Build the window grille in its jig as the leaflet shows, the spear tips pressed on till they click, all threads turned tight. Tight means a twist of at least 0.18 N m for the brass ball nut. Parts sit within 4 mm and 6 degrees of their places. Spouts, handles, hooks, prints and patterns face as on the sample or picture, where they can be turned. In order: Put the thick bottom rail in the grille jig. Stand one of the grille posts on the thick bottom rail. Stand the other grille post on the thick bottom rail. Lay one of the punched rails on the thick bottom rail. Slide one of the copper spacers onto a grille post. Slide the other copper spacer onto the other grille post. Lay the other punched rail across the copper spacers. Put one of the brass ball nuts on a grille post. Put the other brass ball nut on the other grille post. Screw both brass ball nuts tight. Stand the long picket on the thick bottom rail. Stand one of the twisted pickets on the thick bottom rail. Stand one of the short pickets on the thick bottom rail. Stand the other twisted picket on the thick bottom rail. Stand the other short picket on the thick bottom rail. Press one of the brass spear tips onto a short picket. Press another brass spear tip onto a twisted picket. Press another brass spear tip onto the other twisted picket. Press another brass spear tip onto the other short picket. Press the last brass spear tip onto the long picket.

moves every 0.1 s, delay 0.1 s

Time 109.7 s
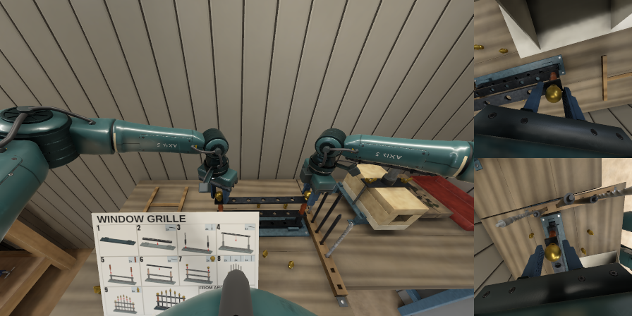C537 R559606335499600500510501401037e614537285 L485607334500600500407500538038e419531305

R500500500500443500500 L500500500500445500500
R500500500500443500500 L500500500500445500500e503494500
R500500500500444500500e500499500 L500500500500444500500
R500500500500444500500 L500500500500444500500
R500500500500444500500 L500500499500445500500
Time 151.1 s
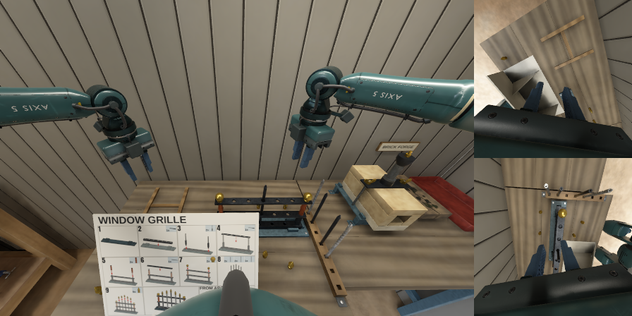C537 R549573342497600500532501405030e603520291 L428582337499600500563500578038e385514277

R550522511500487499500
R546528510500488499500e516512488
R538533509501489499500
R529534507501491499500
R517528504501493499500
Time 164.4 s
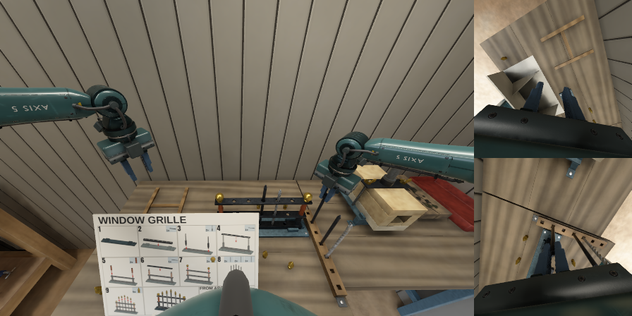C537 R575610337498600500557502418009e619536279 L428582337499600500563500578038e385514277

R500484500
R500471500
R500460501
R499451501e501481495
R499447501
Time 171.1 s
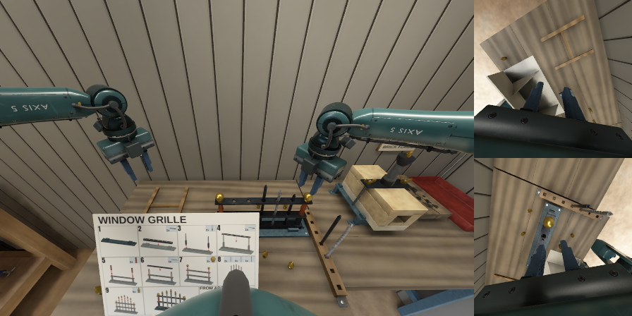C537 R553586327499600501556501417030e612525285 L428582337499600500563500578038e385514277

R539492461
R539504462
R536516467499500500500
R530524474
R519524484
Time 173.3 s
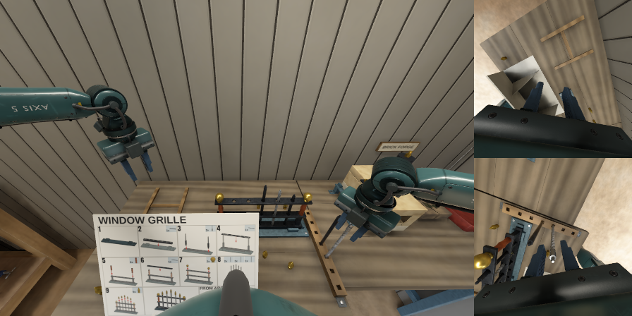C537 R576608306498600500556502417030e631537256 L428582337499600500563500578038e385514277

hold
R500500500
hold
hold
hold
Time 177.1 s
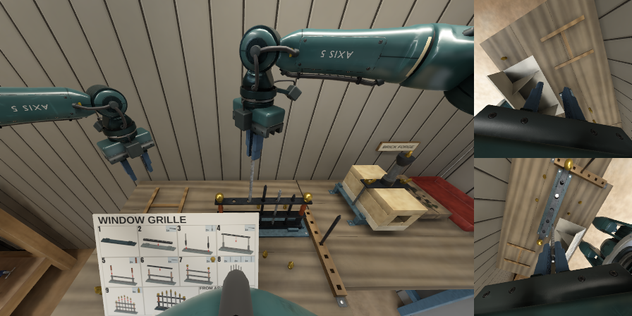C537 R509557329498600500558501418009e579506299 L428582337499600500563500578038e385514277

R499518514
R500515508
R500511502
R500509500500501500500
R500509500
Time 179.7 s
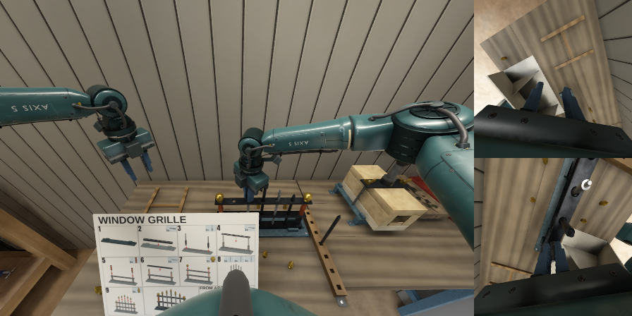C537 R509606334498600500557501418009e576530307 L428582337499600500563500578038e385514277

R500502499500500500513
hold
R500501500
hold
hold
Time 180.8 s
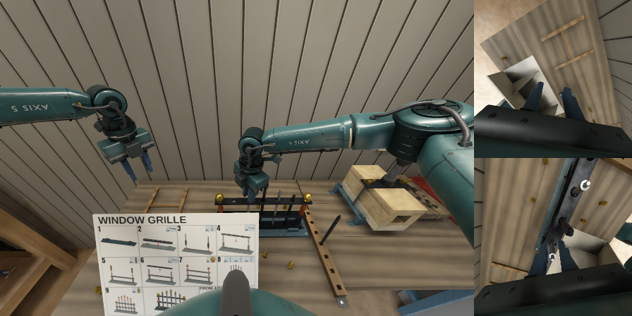C537 R509604334498600500557501418022e576529307 L428582337499600500563500578038e385514277

R502463499499500500508
R512459495
R524462491
R536468487501500499500
R545474485
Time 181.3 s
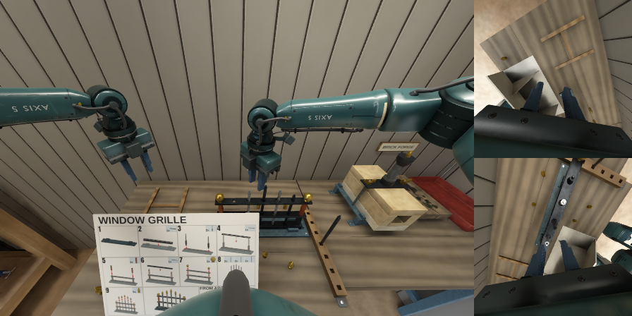C537 R516586331498600500557501418030e583520303 L428582337499600500563500578038e385514277

R550481484
R552488484
R553496484
R554502485e541506465
R553508486
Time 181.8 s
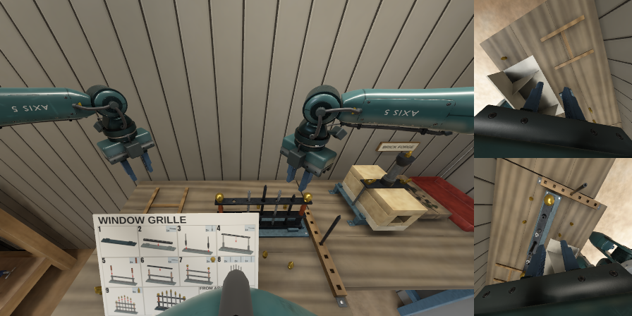C537 R542579323499600501557502418030e606518288 L428582337500600500563500578038e385514277

R552514488
R550522489499500500500
R547527491
R540531493
R531532495500500500500
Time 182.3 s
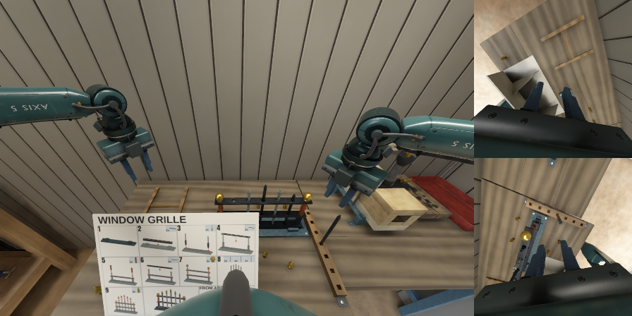C537 R568588317498600501557501418030e624526269 L428581337499600500563500578038e385514277

R519527496
R510519498
R503510500
R501503501500500500500
hold
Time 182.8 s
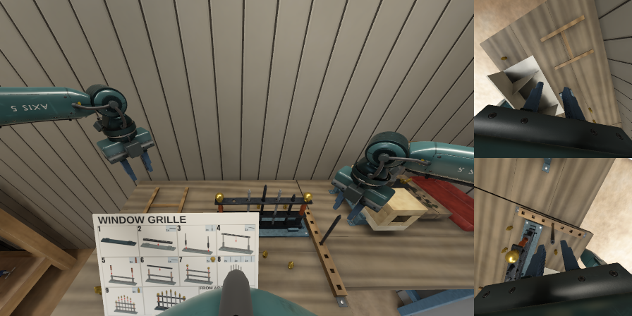C537 R576599316498600501557502418030e628532263 L428581337499600500563500578038e385514277

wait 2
R499505500
R499512500e498499504
R499519500
R500522500
R500520500
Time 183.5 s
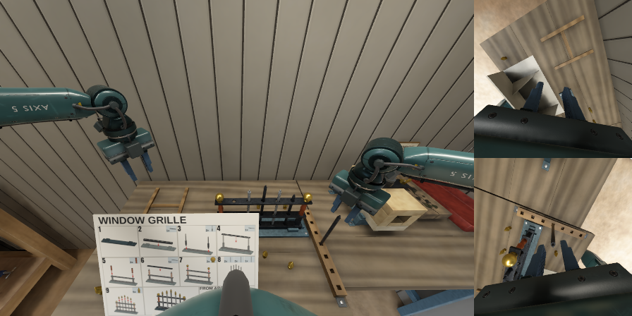C537 R576604316498600500557501418030e628533264 L428582337499600500563500578038e385514277

R500514500
R500507500
hold
R500500500
R500500500500500500470
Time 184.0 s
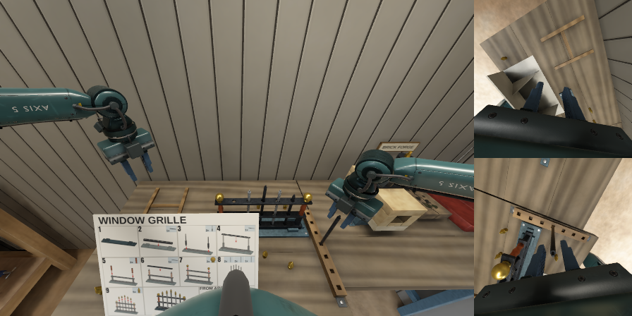C537 R576610316498600500557501418030e627535265 L428582337499600500563500578038e385514277

hold
hold
hold
hold
hold
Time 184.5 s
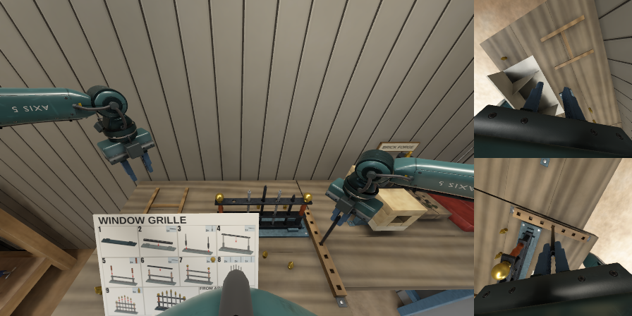C537 R576610316498600500557501418009e627535265 L428582337499600500563500578038e385514277

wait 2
R500492500
R500483500
R498469500
R495459500
R486451501e496484504
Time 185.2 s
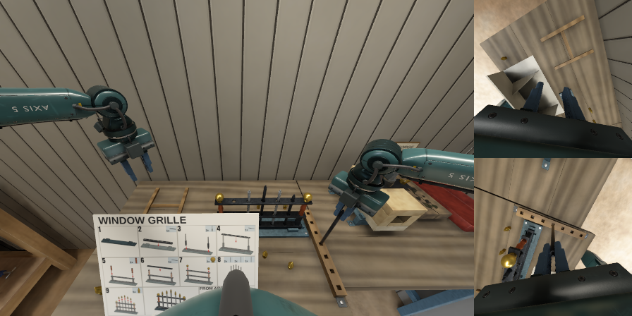C537 R575601316498600501557501418009e628533264 L428582337499600500563500578038e385514277

R476450501e490478513
R468451502e485474519
R464454503
R461457504
R459460504
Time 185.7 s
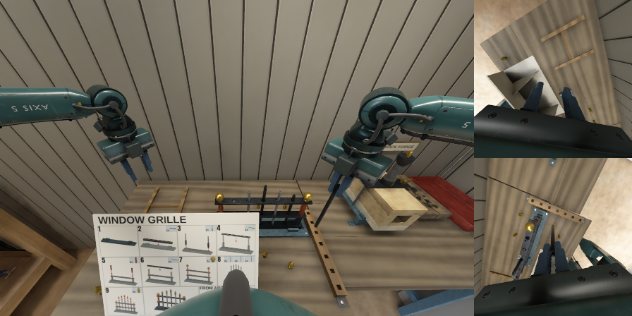C537 R561576317498600500557501418009e622522270 L428582337499600500563500578038e385514277

R455463505
R453466506
R451470507
R449473508e457476524
R446478508e453478523
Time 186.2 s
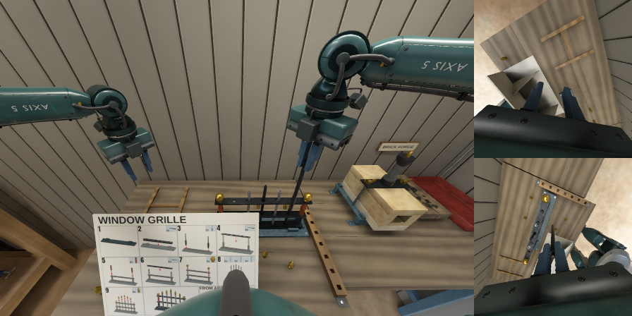C537 R536558320498600500557501418009e606509284 L428582337499600500563500578038e385514277

R445484509e451483522
R444491510
R444498511
R449507510
R457515509
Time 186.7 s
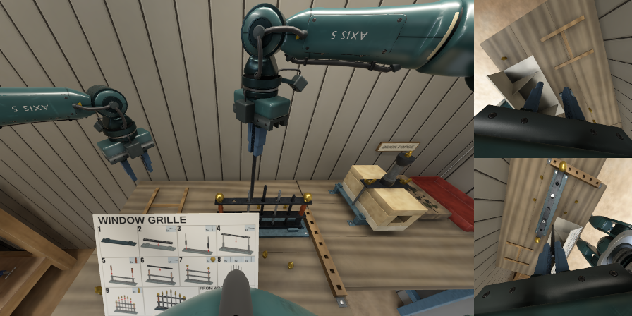C537 R507552325498600499557500418009e580501296 L428582337499600500563500578038e385514277

R472518507501499500500
R486517504
R496510501500500500500
hold
hold
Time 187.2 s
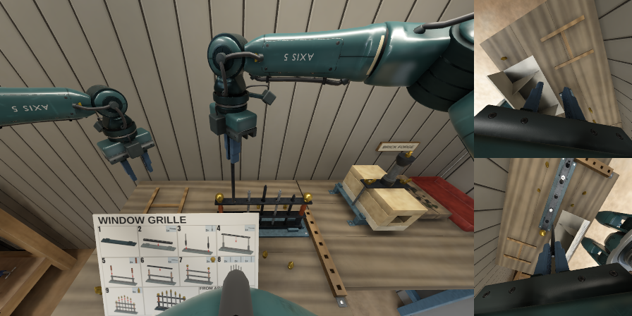C537 R496559327498600499558500418009e567504300 L428582337499600500563500578038e385514277

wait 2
R500502505
R500505510
R500510515
R500513517501500500500
R500514511
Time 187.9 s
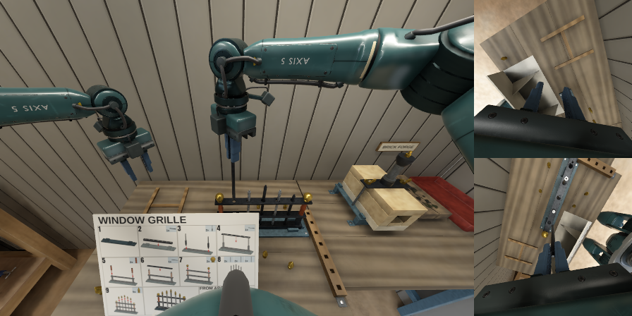C537 R497561331499600499558500418009e566506301 L428582337499600500563500578038e385514277

R500512504
R500509500
R500507500
R500507500
R500508500
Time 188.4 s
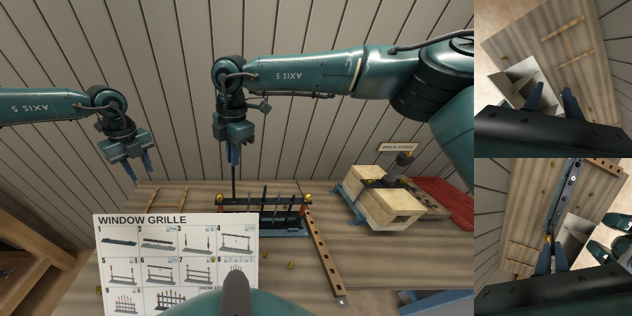C537 R497567334498600500558501418009e565509303 L428582337499600500563500578038e385514277

R500505500
hold
hold
R500506500
R500513500
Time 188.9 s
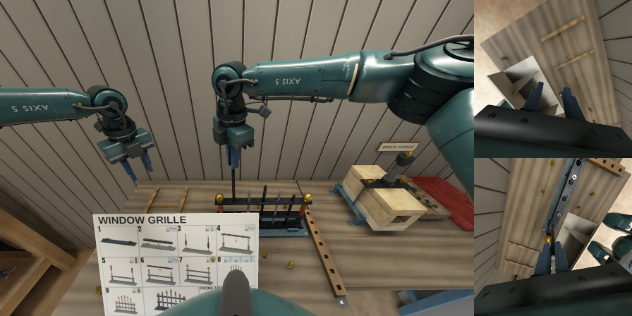C537 R496570334498600500558501418009e566510303 L428582337499600500563500578038e385514277

R501523500
R500530500
R500534500
R500535499
R500535500
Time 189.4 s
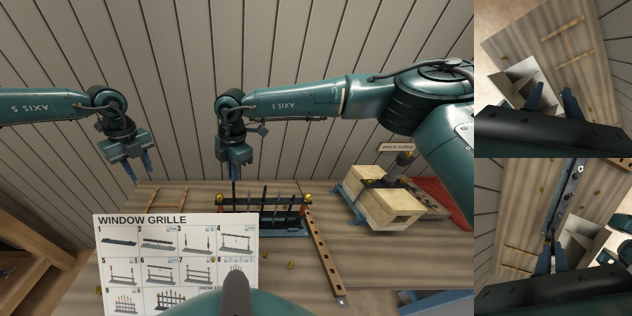C537 R496584334498600500557501418009e566516305 L428582337499600500563500578038e385514277

R501535500
R501535499
R500534499
R500530500
R500523500e496509502
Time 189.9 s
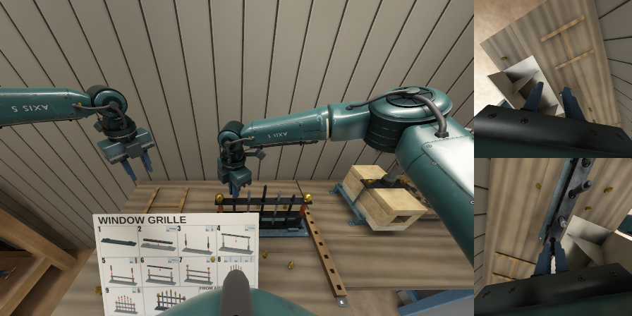C537 R497603334498600500557501418009e565525308 L428582337499600500563500578038e385514277

R500516500
R500510500
hold
hold
hold
R501502500499500500513
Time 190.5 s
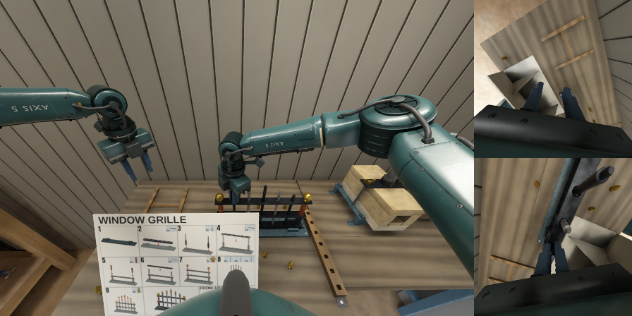C537 R497608334498600500557501418009e563528309 L428582337499600500563500578038e385514277

R500501500
R500500500
hold
R500499500
hold
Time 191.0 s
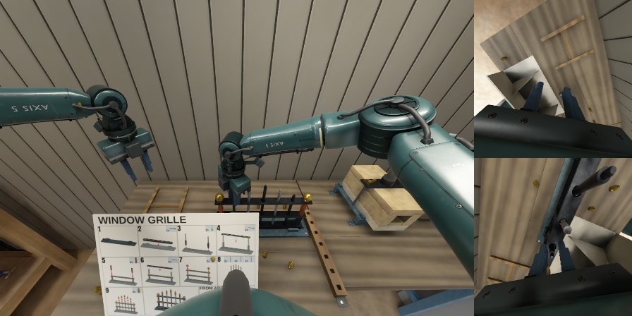C537 R497609334498600499557500418022e563528309 L428582337499600500563500578038e385514277

hold
hold
R500494500
R500486500
R501475500
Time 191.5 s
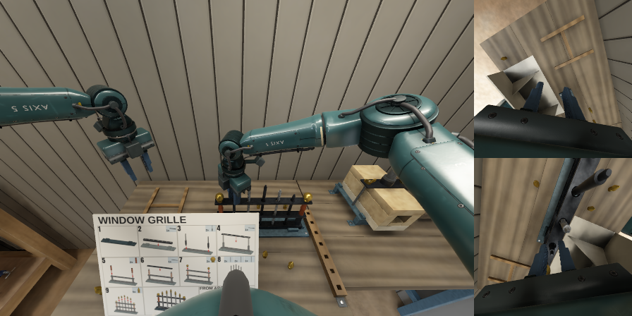C537 R497607334498600500557501418022e564528309 L428582337499600500563500578038e385514277

R503467497500500501516
R511466490498500503500
R521471481496500505500
R530481473495500506500
R535492467495500507500
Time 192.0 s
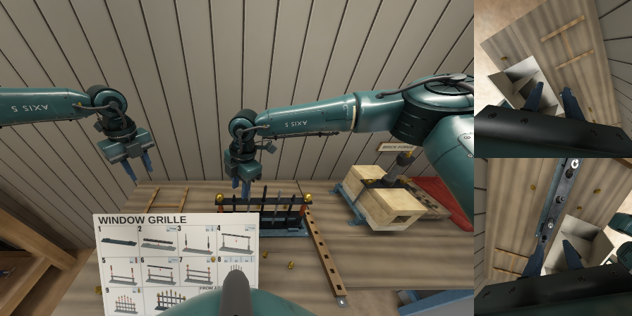C537 R503591328493600497557501418038e573520306 L428582337500600500563500578038e385514277

R535507466494500508500
R532521467494500508500
R526535473494500507500
R520543479495500506500
R513548485496500505500e515525495
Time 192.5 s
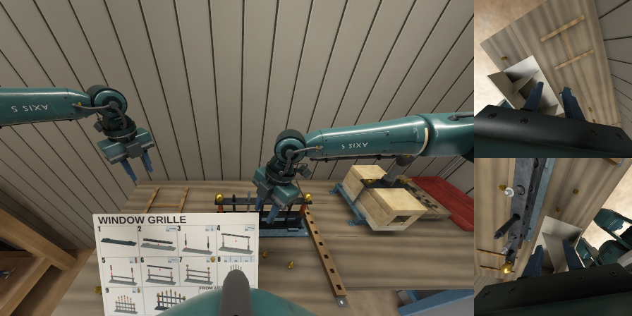C537 R519600313480597488557501418038e597525297 L428582337499600500563500578038e385514277

R509550489497500503500
R506552493
R504552496
R502548498
R502542499501500499500
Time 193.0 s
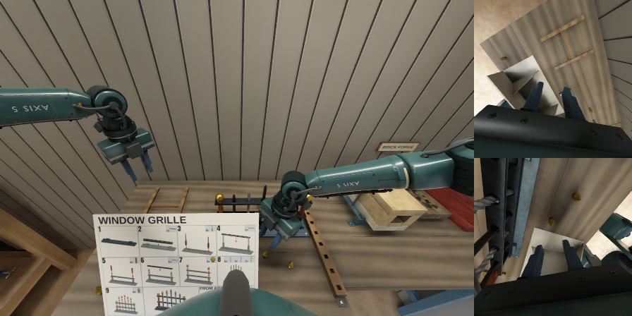C537 R523627308476596484557500418038e600539297 L428582337499600500563500578038e385514277

R501531499
R500520500
R500509501
R501503500
hold
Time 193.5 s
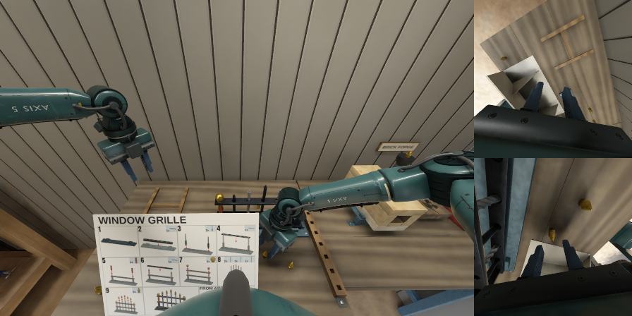C537 R523639308477596485557501418038e597548298 L428582337499600500563500578038e385514277

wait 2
R500506500
R500514500e494505503
R500523499
R499527499
R500524499
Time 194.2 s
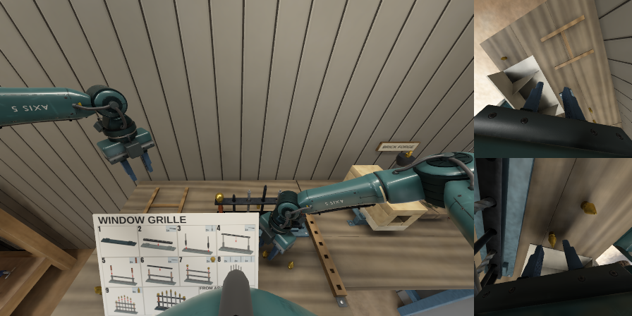C537 R523644308477596485557501418038e596550299 L428582337499600500563500578038e385514277

R500516500
R500508500
hold
hold
R500499500501500500462
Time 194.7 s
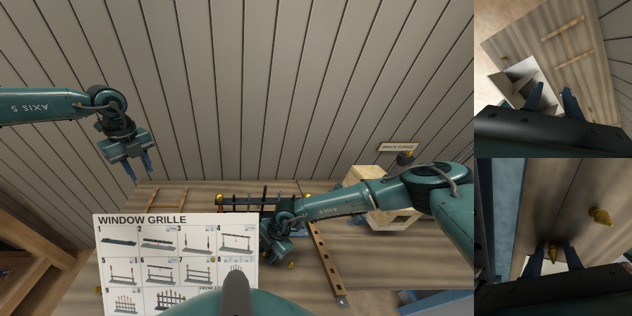C537 R523652307477596485557501418038e594555299 L428582337499600500563500578038e385514277

hold
hold
hold
hold
hold
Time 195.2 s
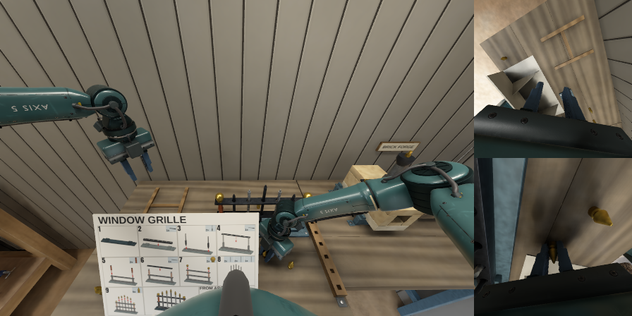C537 R523652307477596486557501418016e594554299 L428582337499600500563500578038e385514277

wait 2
R500493500
R500485500
R500472500
R501461499
R503451499
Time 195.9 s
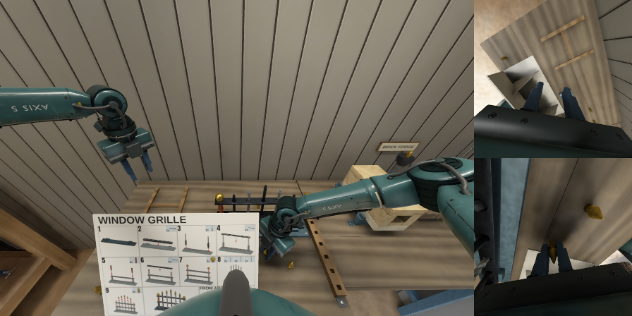C537 R523646307477596486557501418016e596551299 L428582337499600500563500578038e385514277

R504447498e514468493
R506445497e514468490
R507445497e514471488
R510447496e517474484
R513447498e517473482
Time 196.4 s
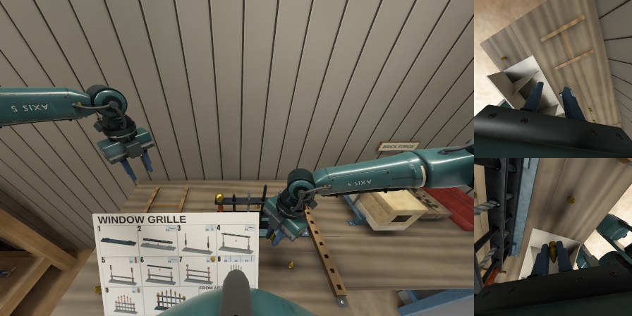C537 R526618306477596486557501418016e604535294 L428582337499600500563501578038e385514277

R518449500e518478479
R521450506
R523459516
R524470527
R521486538
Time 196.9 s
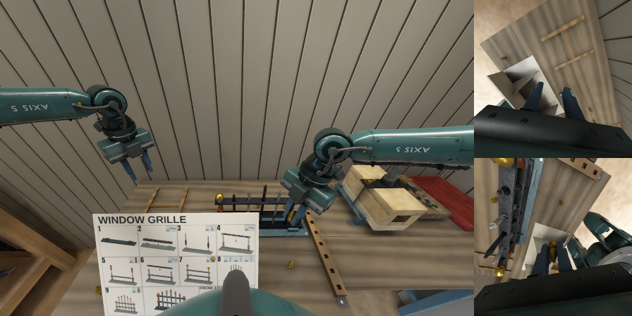C537 R535592309477596486557502418016e614524283 L428582337499600500563500578038e385514277

R516501546
R510515544
R505522537500500499500
R502523524
R500518512
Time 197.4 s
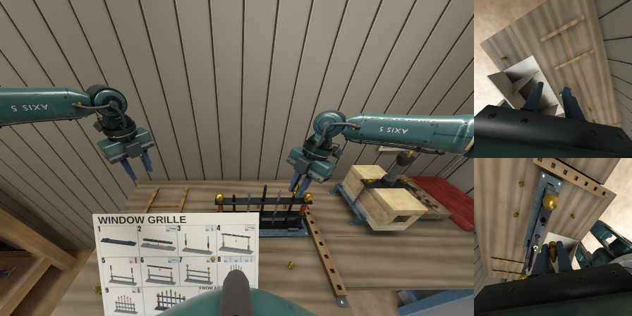C537 R543593329477596485557501418016e610527288 L428582337499600500563500578038e385514277

R500510503
hold
R500501500
hold
hold
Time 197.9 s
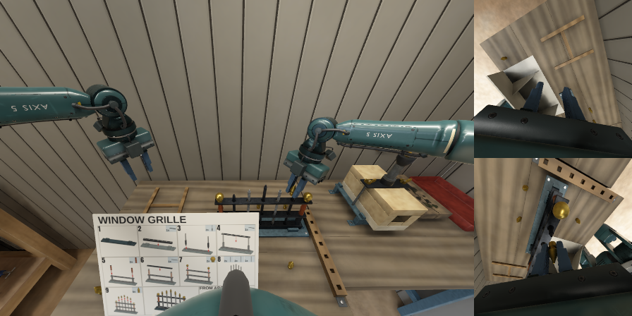C537 R543598332478596486557501418016e608529290 L428582337499600500563500578038e385514277

hold
R503500501
R505500503501500500500
R507500504
R507500504
R505501503
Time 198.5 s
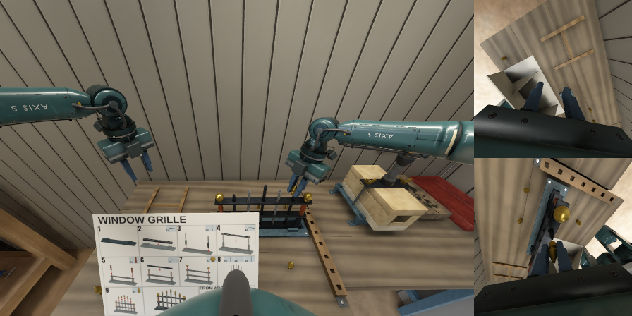C537 R545598333478596486557502418016e609529289 L428582337499600500563500578038e385514277

R501502501
R500504500
R500505500
R500506500
R500506500
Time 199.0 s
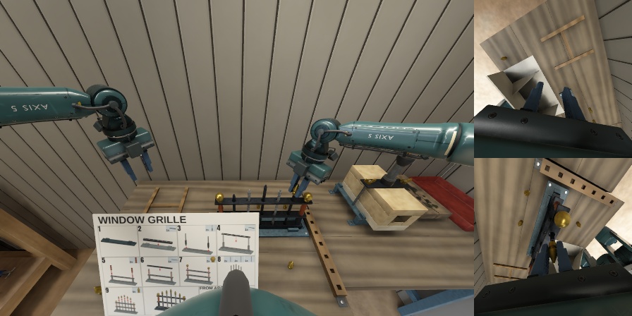C537 R546600334478596486557502418016e609530289 L428582337499600500563500578038e385514277

R500506500
R500506500
hold
hold
hold
